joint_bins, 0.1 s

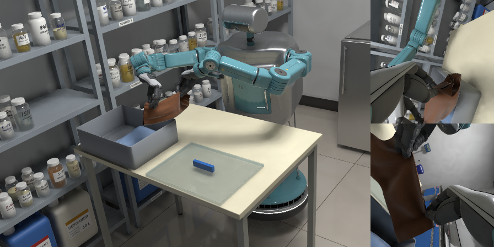R joints 110 42 -71 72 106 -57 -57, 710 -197 236, 53 9 -84, 21 95 23, 0, tips 18 45 122, 20 57 126, 5 50 123. L joints 108 5 -66 73 100 -62 -57, 566 -139 234, 42 -34 -84, 42 89 -15, 0, tips 14 -44 122, 18 -57 125, 4 -54 125. Torso joints 161. Base. Camera 2003 879 953, -73 -52 -44, -53 84 -12

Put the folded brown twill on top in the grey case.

128 128 128 128 128 128 128 1 128 128 128 128 128 128 128 128 128 128 128 128 128 128 128 128 0 128 128 128 128 128 128 128 128 128 128 125 104 134
